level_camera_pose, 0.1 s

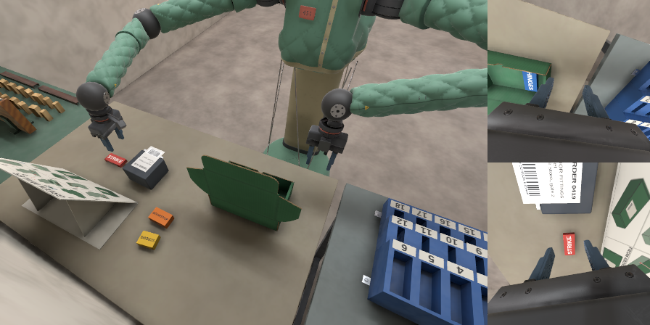R -512 633 633, -13 99 2, -26 -2 -96, 57. L 228 619 497, -9 98 -20, 91 -1 -42, 56. Base. Camera 781, -3 77 63, 100 3 0
R372658408487599502474498404057 L557655374491598480591499458056 B500500500

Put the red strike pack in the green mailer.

R360661412490599504462500407057
